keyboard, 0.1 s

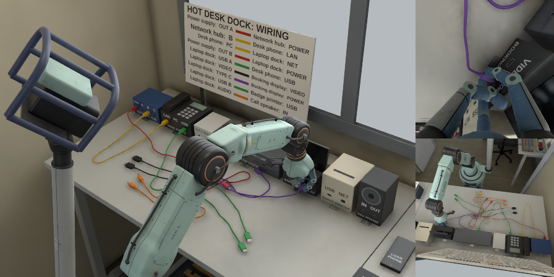R 223 1137 1302, 15 98 14, 63 -20 75, 18, tips 0 28 102, 12 2 147, -11 2 147. Base. Camera 1179, -4 58 81, 100 7 0

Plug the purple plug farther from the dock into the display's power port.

> e1 l1 x2
